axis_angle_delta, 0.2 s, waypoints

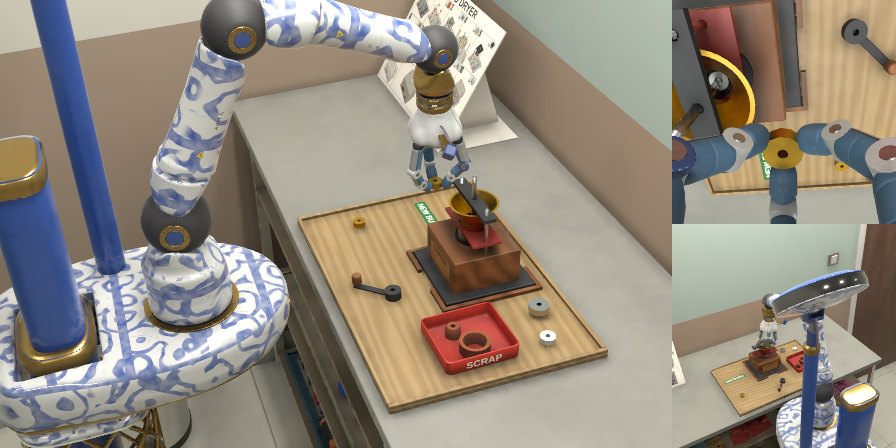R 504 14 217, 3 6 -100, -81 59 2, 20, tips 0 -19 145, 15 9 145, -15 8 145. Base. Camera -11 -1308 1115, 20 80 -57, 96 -28 -6

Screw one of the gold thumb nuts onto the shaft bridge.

position: 3.4 -3.6 0.9; rotation: 0.03 -0.02 1.00 13.0; gripper: 0.5; thumb: 0.0 0.9 -0.4; index: -1.1 -0.5 -0.5; middle: 1.0 -0.7 -0.5
base: 0.0 0.0 0.0
